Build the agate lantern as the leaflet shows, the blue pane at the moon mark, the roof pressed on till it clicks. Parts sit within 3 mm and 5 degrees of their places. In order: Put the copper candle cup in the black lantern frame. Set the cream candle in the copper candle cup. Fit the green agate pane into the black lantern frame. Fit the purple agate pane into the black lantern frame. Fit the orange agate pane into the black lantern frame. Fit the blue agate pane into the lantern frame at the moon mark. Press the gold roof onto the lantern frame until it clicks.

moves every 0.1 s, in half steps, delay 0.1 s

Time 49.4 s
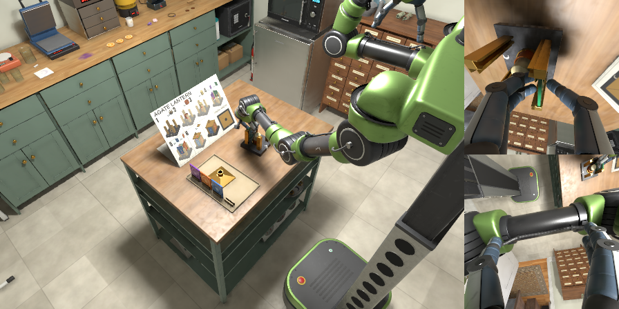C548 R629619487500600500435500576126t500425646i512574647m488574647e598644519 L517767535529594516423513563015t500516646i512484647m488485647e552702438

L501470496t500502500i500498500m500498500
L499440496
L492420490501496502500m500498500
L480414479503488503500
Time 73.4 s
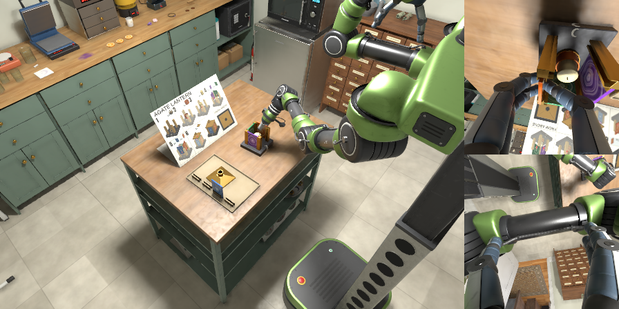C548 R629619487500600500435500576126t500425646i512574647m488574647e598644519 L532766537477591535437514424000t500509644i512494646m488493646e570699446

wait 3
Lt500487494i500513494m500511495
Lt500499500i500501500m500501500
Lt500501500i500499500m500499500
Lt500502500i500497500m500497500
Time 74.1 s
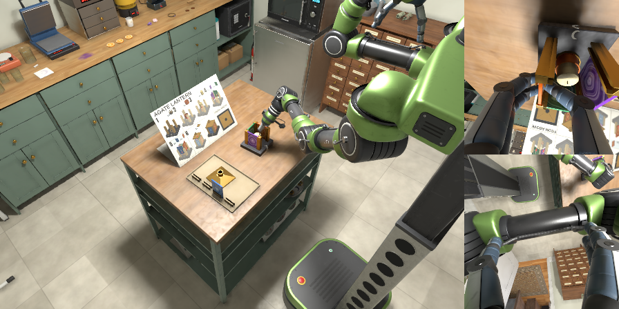C548 R629619487500600500435500576126t500425646i512574647m488574647e598644519 L532767537477590536437514424001t500511644i512493647m488492646e570699446

Lt500503499i500497499m500497499
Lt500505500i500493500m500494500
Lt500506501
Lt500503501
L500494498m500498500
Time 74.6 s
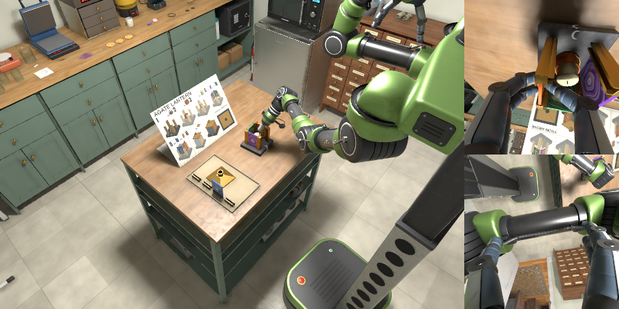C548 R629619487500600500435500576126t500425646i512574647m488574647e598644519 L532767537477591536437514424012t500516644i512487647m488487646e570699446

L501490496
L501468496m500499500
L501436496
L498410493t500502501i500498500m500497501
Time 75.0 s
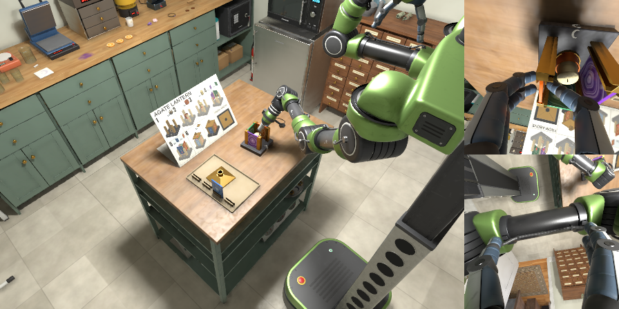C548 R629619487500600500435500576126t500425646i512574647m488574647e598644519 L532766537477590536437514424015t500517645i512485647m488485646e570699446

L495400488m500498500
L484412472m500498500
L470432452t500501500
L452458425500502500500
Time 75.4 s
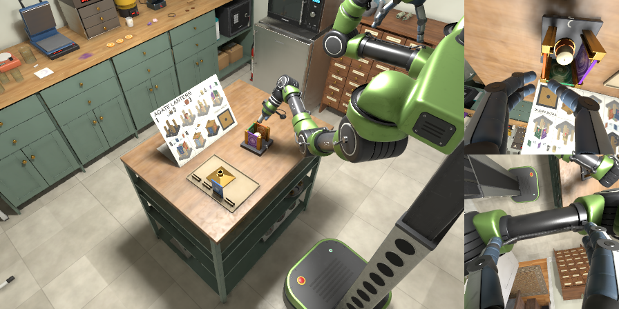C548 R629619487500600500435500576126t500425646i512574647m488574647e598644519 L531750536477590536437514424018t500518646i512483647m488483647e570702444

L439480401
L431496387498504500500
L426508379498504500500
L426514379498504500500
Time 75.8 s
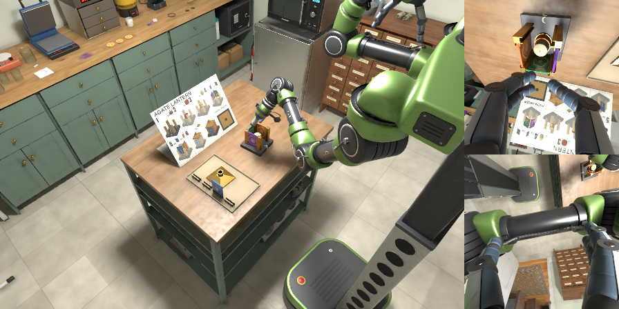C548 R629619487500600500435500576126t500425646i512574647m488574647e598644519 L522745521477590536436514425019t500519646i512483647m488483647e567710432

L426516381498504500500
L428516382496504501500
L426516381
L428516382494502499500
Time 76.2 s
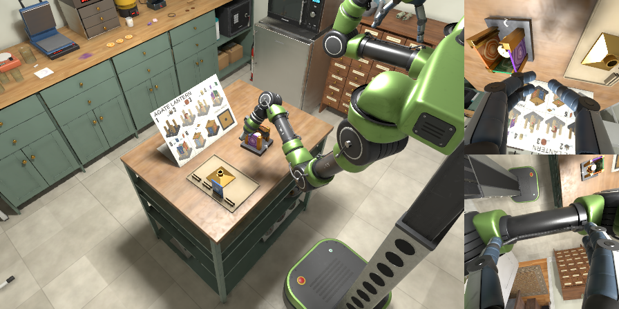C548 R629619487500600500435500576126t500425646i512574647m488574647e598644519 L509748501479591536434514426019t500519646i512483647m488483647e565718417

L428516382494504499500
L428516382494504499500
L426518381492504498500
L426518381493502496500
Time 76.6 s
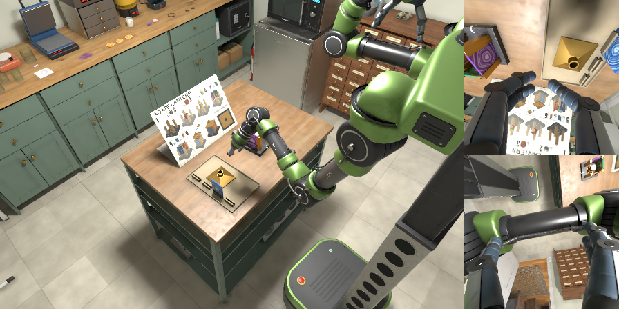C548 R629619487500600500435500576126t500425646i512574647m488574647e598644519 L496751481481592533432512427019t500519646i512483647m488483647e564721405

L428518382493504496500
L432524389495502497500
L441530403496502499500
L458532428
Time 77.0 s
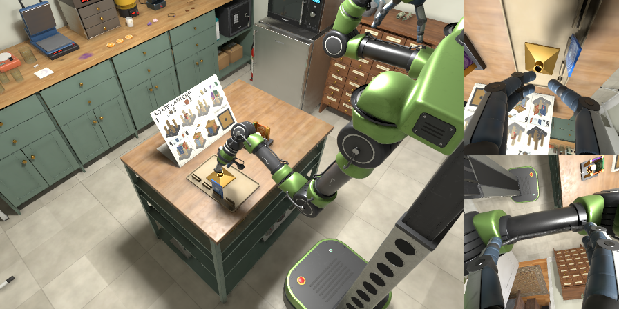C548 R629619487500600500435500576126t500425646i512574647m488574647e598644519 L483754461484594530431511428019t500519646i512483647m488483647e563723398

L476530455498500500500
L489520479
hold
hold
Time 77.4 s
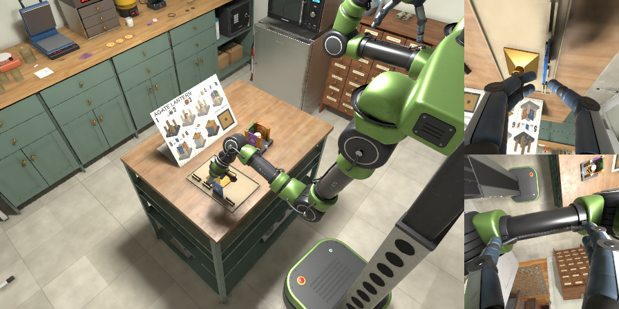C548 R629619487500600500435500576126t500425646i512574647m488574647e598644519 L477760451485594529431511429019t500519646i512483647m488483647e564724394

L502500499
hold
hold
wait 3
L504498501
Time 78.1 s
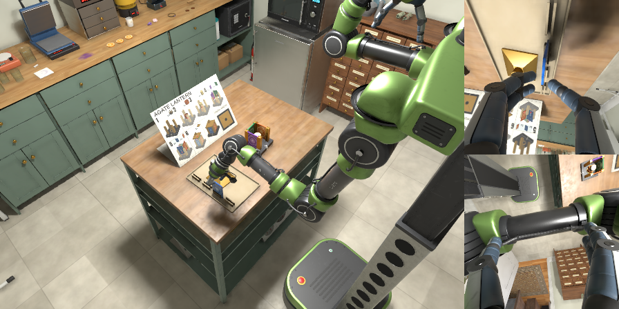C548 R629619487500600500435500576126t500425646i512574647m488574647e598644519 L477760451485595529431511428019t500519646i512483647m488483647e564724394

hold
hold
hold
L500516498
L500534498
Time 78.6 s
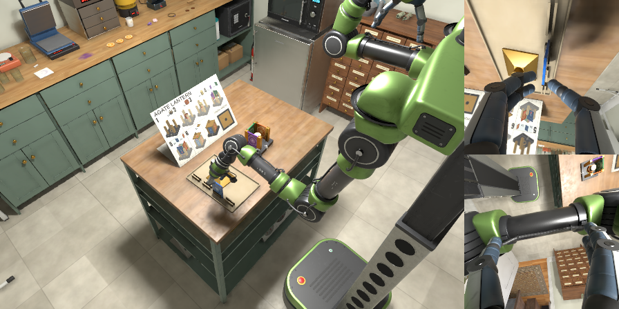C548 R629619487500600500435500576126t500425646i512574647m488574647e598644519 L477760451485595529431511428019t500519646i512483647m488483647e564724394

L502548499
L502550499
L502542499
L502532499
